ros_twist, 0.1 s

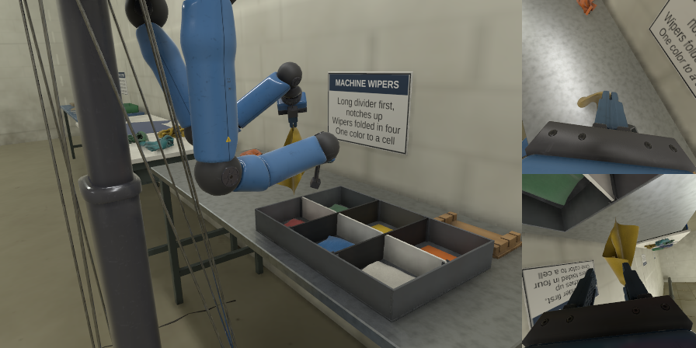R 480 -2 207, 46 80 -38, -87 49 0, 48. L 532 166 298, 41 51 -75, 83 -56 7, 2. Base. Camera -247 -909 512, 49 82 -29, 85 -52 -5

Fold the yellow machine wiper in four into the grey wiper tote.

right_twist: {linear: {x: 0.003, y: 0.035, z: -0.003}, angular: {x: 0.03, y: 0.04, z: -0.14}}
right_gripper: {position: 0.048}
left_twist: {linear: {x: 0.031, y: -0.005, z: 0.006}, angular: {x: 0.47, y: 0.17, z: -0.14}}
left_gripper: {position: 0.001}
cmd_vel: {linear: {x: 0.000, y: 0.000}, angular: {z: 0.00}}
